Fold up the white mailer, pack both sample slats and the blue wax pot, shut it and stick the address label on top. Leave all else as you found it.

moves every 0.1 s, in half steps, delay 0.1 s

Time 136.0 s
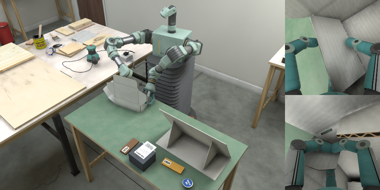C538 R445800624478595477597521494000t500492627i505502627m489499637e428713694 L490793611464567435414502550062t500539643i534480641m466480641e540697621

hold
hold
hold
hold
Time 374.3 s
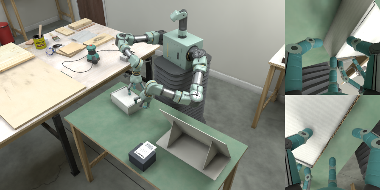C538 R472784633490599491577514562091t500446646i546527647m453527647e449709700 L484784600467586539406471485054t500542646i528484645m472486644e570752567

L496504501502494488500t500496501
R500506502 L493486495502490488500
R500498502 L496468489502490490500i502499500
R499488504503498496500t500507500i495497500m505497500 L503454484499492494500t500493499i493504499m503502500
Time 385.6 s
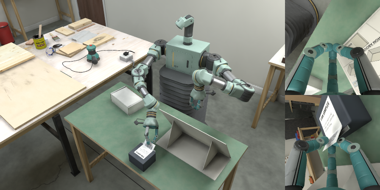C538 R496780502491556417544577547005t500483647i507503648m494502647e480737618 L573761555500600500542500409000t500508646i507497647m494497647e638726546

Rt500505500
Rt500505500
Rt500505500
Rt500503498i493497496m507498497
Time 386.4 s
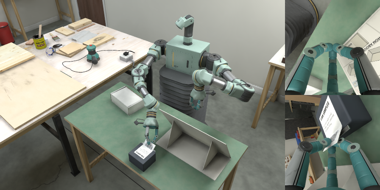C538 R496780502491556417544577547000t500489646i505502647m494501647e480737618 L573761555500600500542500409000t500508646i507497647m494497647e638726546

R501484506
R499474506
R498466502
R492458497
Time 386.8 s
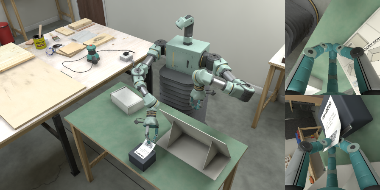C538 R496778502491556417544577547000t500489646i505501647m494501647e480736618 L573761555500600500542500409000t500508646i507497647m494497647e638726546

R489452492
R484446487
R480436486
R475428490
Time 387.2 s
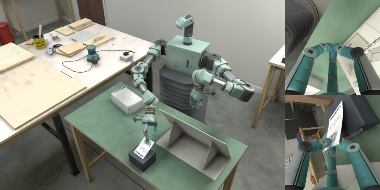C538 R495772500491556417544577547000t500489646i505501647m494501647e481731617 L573761555500600500542500409000t500508646i507497647m494497647e638725546

R472422499
R466426519
R459436548
R459454576500496500500e415466557
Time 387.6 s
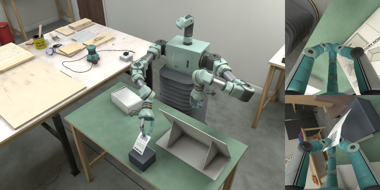C538 R489758500491556417544577547000t500489646i505501647m494501647e480724617 L573761555500600500542500409000t500508646i507497647m494497647e638725546

R463468599500488500500e398472576 Li495503497
R472484615500480500500e394484587 Lt500497498
R483496623500470498500e396494598
R492504629500464498500e403502603
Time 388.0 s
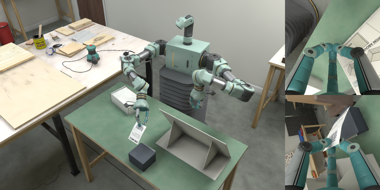C538 R483753516496555417541577549000t500489646i505501647m494501647e464719629 L573761555500600500542500409000t500508646i507497647m494497647e638726546

R496506629500462498500e413508607
R499506611500466500500
R500502573
hold
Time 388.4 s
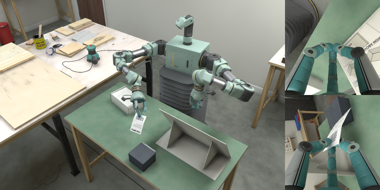C538 R483754536513555418530577556000t500489646i505501647m494501647e448719647 L573761556500600500542500409000t500509646i507497647m494497647e638726546

hold
hold
hold
R501498504
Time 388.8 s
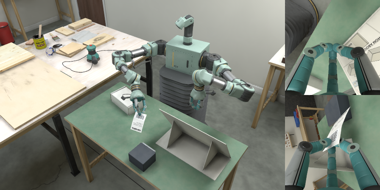C538 R483755538515555418529577557000t500489646i505501647m494501647e446719651 L573761555500600500542500409000t500509646i507497647m494497647e638726546

B496499493
B489496479
B479494461
B471492447
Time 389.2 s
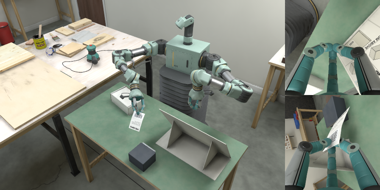C538 R481755541513556418530576557000t500489646i505501647m494501647e446719656 L571761556500600500540500408000t500509646i507497647m494497647e636726547

B465491436
B461489429
B460489426
B461490429
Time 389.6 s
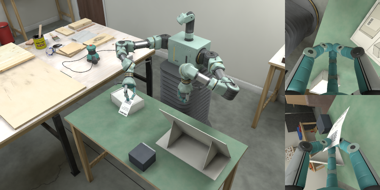C538 R462754578497555417541577549000t500489646i505501647m494501647e450719691 L554761576500600500521500402000t500509646i507497647m494497647e618725551

B465491435
B471492446
B479494460
B487497477
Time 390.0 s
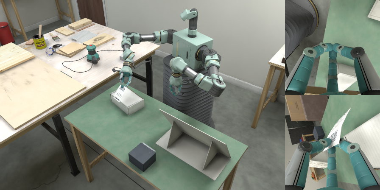C538 R453754612482555418549577542000t500489646i505501647m494501647e461719728 L542760594500600500503500400000t500509646i507497647m494497647e600726559

hold
hold
hold
hold
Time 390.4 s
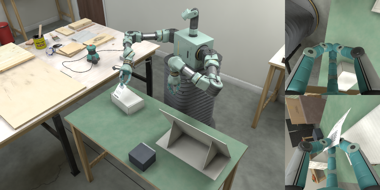C538 R452755617480556419550577541000t500489646i505501647m494501647e464720735 L541761596500600500501500400000t500509646i507497647m494497647e596726561

R503494507500500500500
R503494507 Lt500496498
hold
hold
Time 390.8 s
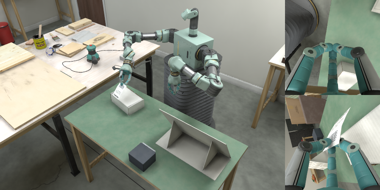C538 R452755617480556419550576541000t500489646i505501647m494501647e464719735 L541761596500600500501500400000t500509646i507497647m494497647e597726561

hold
R510510514502498502500 L459500501503506509500
R520522528 L418500502506510515500
R526534537504496503500 L382502502508514522500
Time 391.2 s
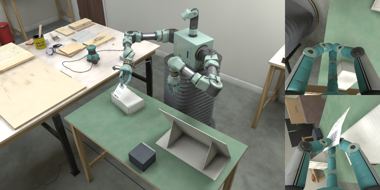C538 R453755617480556420549577541000t500489646i505501647m494501647e464719735 L538761596498600501499501400000t500509646i507497647m494497647e596726561

R526538539504496503500 L372502502508514524500
R523534532 L372504502508516524500
R522530524502498502500 L372504500508516526500
R519526518 L374504501508516526500
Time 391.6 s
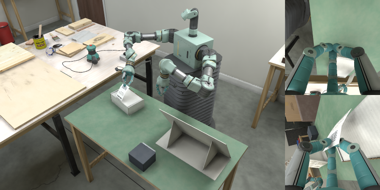C538 R457762623481557420547576544000t500489646i505501647m494501647e464723740 L516762596486599507490506401000t500509646i507497647m494497647e585729564

R518526513 L372504499508514526500
R514522513 L372504499508514526500
R514522513 L372504500508516526500
R514522513 L374506501508516526500
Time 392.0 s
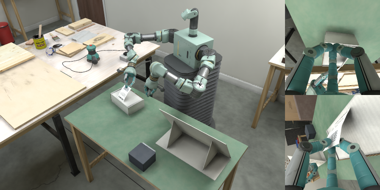C538 R459767625481557420547576544000t500489646i505501647m494501647e464726742 L494763596473595514480509402000t500509646i507497647m494497647e573733568

R514522513 L374504501508516526500
R514522513e501516506 L376506503508514524500
R514522511e500514502 L381508508508512524500e420520555
R512520510 L394516527505510517500e423522560
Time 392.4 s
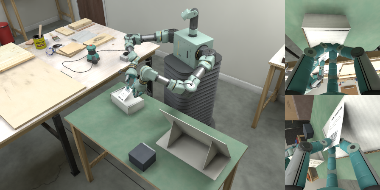C538 R461771627481557420547576544000t500489646i505501647m494501647e464730744 L472764596463590522470511405000t500509646i507497647m494497647e561736575

R511524508 L411524544
R509520508 L427528557501502506500
R507516505 L441528559
R507514505 L456530553
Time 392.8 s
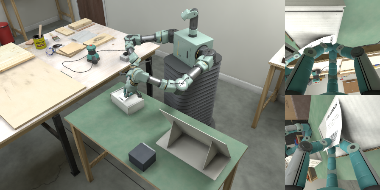C538 R462775628481557420547576544000t500489646i505501647m494501647e464732745 L456768603458587525466511407000t500509646i507497647m494497647e549739584

R506514503 L465530549
R506514503 L470530544
R506512503 L473528540
L481518529
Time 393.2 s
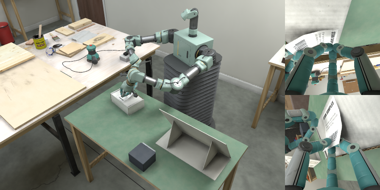C538 R463777629481557420547576544000t500489646i505501647m494501647e464735745 L451773611458587525466511406000t500509646i507497647m494497647e543742591

R504502501
hold
hold
hold
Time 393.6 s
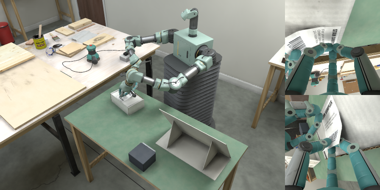C538 R463779629481557420547577544000t500489646i505501647m495501647e464736745 L448776614457587525466510406000t500509646i507497647m494497647e541743594

R502498500
hold
R502498498 L506496499
hold
hold
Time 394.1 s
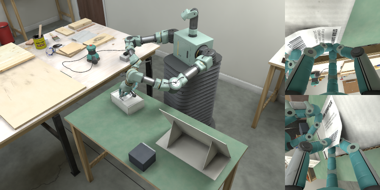C538 R463779629481557420547576544000t500489646i505501647m494501647e464736745 L448776614457587525466510406000t500509646i507497647m494497647e541743594

hold
hold
L502512502
L500524502
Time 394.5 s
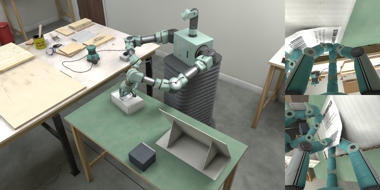C538 R463779629481557420547576544000t500489646i505501647m494501647e464736745 L448776614457587525466511406000t500509646i507497647m494497647e541743594

L499534504
L500532502
L502526502
L504524501t500491496i490507494m511506493
